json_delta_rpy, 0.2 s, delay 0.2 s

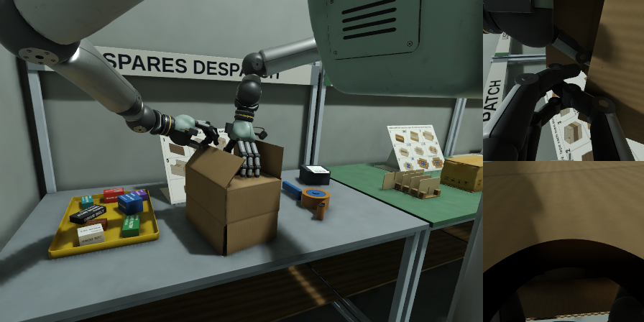R 532 -24 1021, -5 22 -98, -100 -2 4, 126, tips 0 -73 145, 23 82 142, 0 76 145, -23 75 145. L 618 7 1100, 2 -95 -31, 1 31 -95, 0, tips 0 -5 138, 23 10 140, 0 -13 148, -23 10 139. Base. Camera -122 407 1247, 79 -55 -25, -56 -83 3

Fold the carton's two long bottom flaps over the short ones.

{"right": {"thumb": {"thumb_x": 0.0, "thumb_y": -2.3, "thumb_z": -1.0}, "index": {"index_x": 0.0, "index_y": 1.6, "index_z": -1.1}, "middle": {"middle_x": 0.0, "middle_y": 1.1, "middle_z": -0.4}, "ring": {"ring_x": 0.0, "ring_y": 1.2, "ring_z": -0.5}}, "left": {"thumb": {"thumb_x": 0.0, "thumb_y": 17.1, "thumb_z": 9.9}, "index": {"index_x": 0.0, "index_y": -10.1, "index_z": 3.7}, "middle": {"middle_x": 0.0, "middle_y": -10.7, "middle_z": 5.0}, "ring": {"ring_x": 0.0, "ring_y": -10.1, "ring_z": 4.6}}}
